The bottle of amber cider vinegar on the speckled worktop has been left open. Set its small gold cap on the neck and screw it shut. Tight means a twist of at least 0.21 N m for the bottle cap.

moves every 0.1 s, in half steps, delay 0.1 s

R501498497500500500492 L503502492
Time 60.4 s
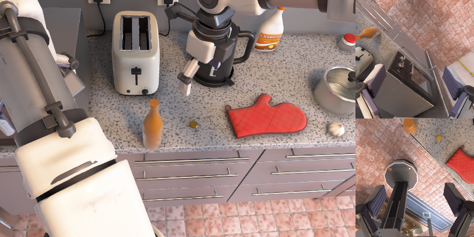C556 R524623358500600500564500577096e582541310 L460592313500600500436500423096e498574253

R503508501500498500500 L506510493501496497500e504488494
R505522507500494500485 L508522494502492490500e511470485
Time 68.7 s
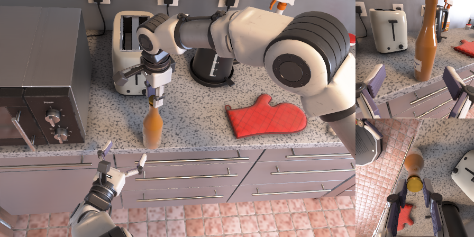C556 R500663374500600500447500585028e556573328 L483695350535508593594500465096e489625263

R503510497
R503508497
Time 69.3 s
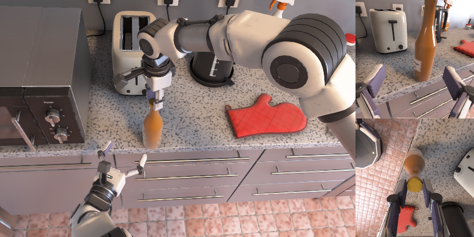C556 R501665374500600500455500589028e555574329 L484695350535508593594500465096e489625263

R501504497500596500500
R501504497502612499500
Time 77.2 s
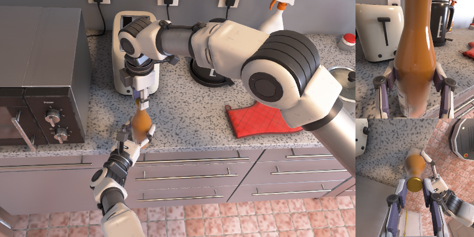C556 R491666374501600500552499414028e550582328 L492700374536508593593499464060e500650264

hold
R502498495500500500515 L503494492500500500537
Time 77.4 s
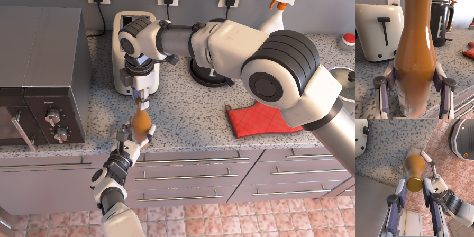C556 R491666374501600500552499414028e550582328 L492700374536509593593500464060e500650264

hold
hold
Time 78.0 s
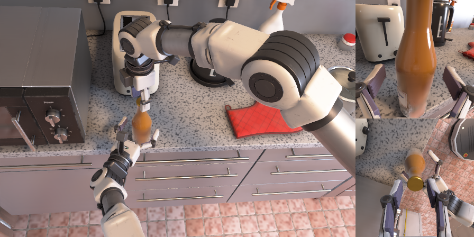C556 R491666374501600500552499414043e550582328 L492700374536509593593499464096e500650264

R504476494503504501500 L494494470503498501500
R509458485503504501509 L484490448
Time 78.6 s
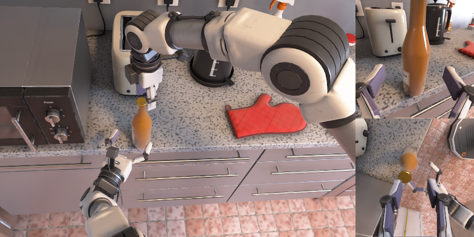C556 R496656367500600501550501414051e554571323 L486697359535508593594500465096e494633265

R544476451499500498535 L483460440
R530486468 L488474462
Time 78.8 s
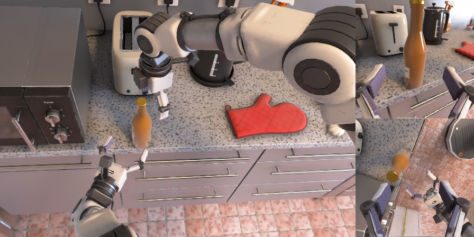C556 R501652361500600501550501413089e557563318 L484692351534508594594500466096e491624264

L495488483
R504498494
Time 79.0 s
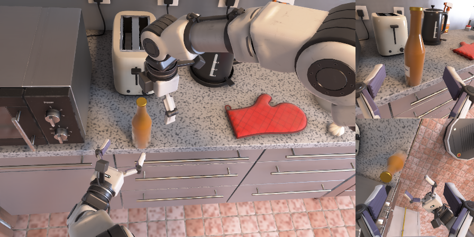C556 R504651359500600501550501414096e559560315 L482690348535508594594500465096e489619263

hold
hold
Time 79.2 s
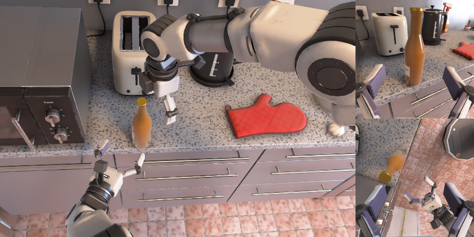C556 R504651359501600501550500414096e559559315 L482690348535508593594500465096e489619263

L503496497
hold
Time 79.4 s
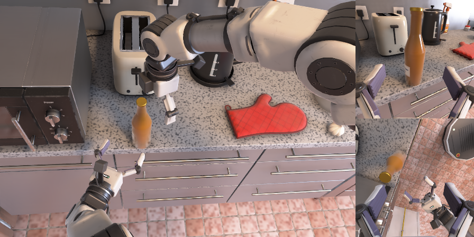C556 R504651359501600500550500414096e559559315 L482690348535508593594500465096e489619263

hold
hold
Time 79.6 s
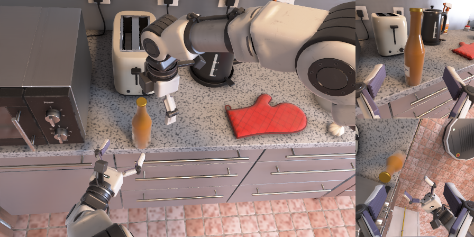C556 R504651359501600501550500414096e559559315 L482690348535508593594500465096e489619263

hold
hold
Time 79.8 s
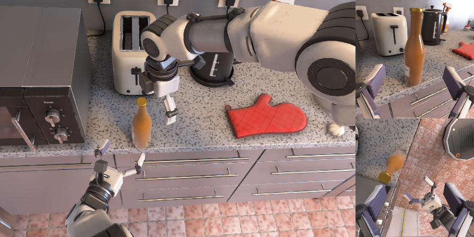C556 R504651359501600500550500414096e559559315 L482690348535508593594500465096e489619263

R503498497
hold
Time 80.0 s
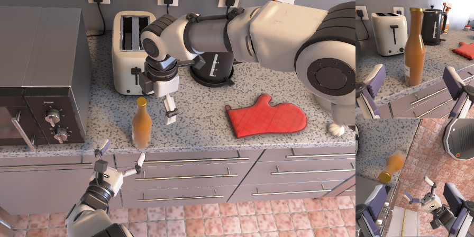C556 R504651359501600500550500414096e559559315 L482690348535508593594500465096e489619263

hold
hold
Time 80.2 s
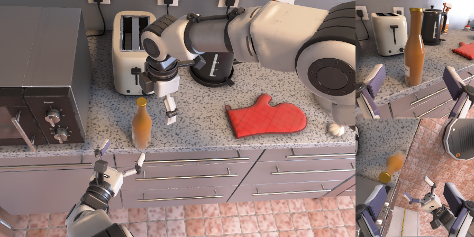C556 R504651359501600500550500414096e559559315 L482690348535508593594500465096e489619263

done
